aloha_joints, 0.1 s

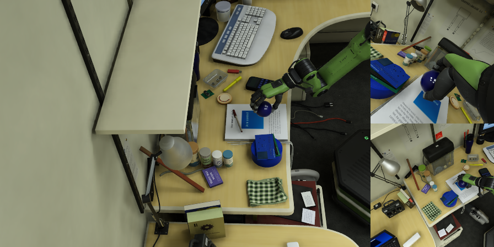R joints 29 25 124 -99 27, 566 -318 133, 33 -15 -93, 82 -44 36, 60, tips 16 10 124, 21 84 125, 4 85 125, -13 80 121. Torso joints 494. Camera 1475 540 1452, -36 -57 -74, -77 63 -12
[0.501, 0.431, 2.156, -1.729, 0.475, 0.63, 0.016, 0.010, 0.124, 0.021, 0.084, 0.125, 0.004, 0.085, 0.125, -0.013, 0.080, 0.121, 0.494]

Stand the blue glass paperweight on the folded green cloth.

[0.567, 0.318, 2.074, -1.655, 0.399, 0.47, 0.018, 0.052, 0.113, 0.020, 0.063, 0.123, 0.005, 0.070, 0.122, -0.012, 0.075, 0.121, 0.494]
